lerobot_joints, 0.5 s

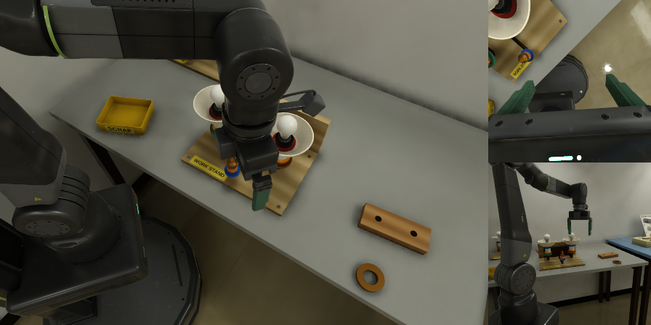R joints 10 10 86 0 84 -10, 419 -129 237, 0 0 -100, 0 -100 0, 110. Torso joints 294. Camera 320 -379 661, 20 53 -83, 95 -32 2
{"j1.pos": 10.0, "j2.pos": 9.6, "j3.pos": 86.1, "j4.pos": 0.0, "j5.pos": 84.3, "j6.pos": -10.0, "grip.pos": 100, "t1.pos": 293.7}

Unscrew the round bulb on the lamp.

{"j1.pos": 5.6, "j2.pos": 8.6, "j3.pos": 85.2, "j4.pos": 0.0, "j5.pos": 86.3, "j6.pos": -9.4, "grip.pos": 68, "t1.pos": 293.7}
